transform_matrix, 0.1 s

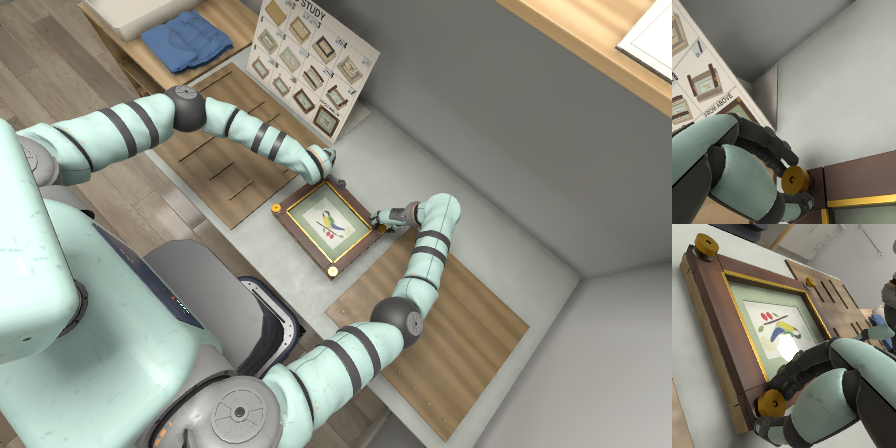R 538 -172 58, 1 1 -100, -40 92 0, 26, tips 13 21 105, 20 59 105, 5 59 105. L 558 64 58, 0 0 -100, -90 -44 0, 25, tips 13 -20 104, 20 -58 105, 5 -58 105. Base. Camera 183 -228 871, 31 18 -93, 68 -73 8
right matrix: -0.918 -0.396 0.009 0.538 -0.396 0.918 0.009 -0.172 -0.012 0.005 -1.000 0.058; gripper: 0.026; thumb: 0.013 0.021 0.105; index: 0.020 0.059 0.105; middle: 0.005 0.059 0.105
left matrix: 0.436 -0.900 0.003 0.558 -0.900 -0.436 -0.003 0.064 0.004 -0.002 -1.000 0.058; gripper: 0.025; thumb: 0.013 -0.020 0.104; index: 0.020 -0.058 0.105; middle: 0.005 -0.058 0.105
base: 0.000 0.000 0.000

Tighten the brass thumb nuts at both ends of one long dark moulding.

right matrix: -0.865 -0.503 -0.001 0.538 -0.503 0.865 0.000 -0.171 0.001 0.001 -1.000 0.058; gripper: 0.016; thumb: 0.013 0.026 0.105; index: 0.020 0.053 0.105; middle: 0.005 0.055 0.105
left matrix: 0.483 -0.875 0.002 0.558 -0.875 -0.483 -0.003 0.064 0.003 0.000 -1.000 0.057; gripper: 0.016; thumb: 0.013 -0.025 0.104; index: 0.020 -0.053 0.105; middle: 0.005 -0.053 0.105
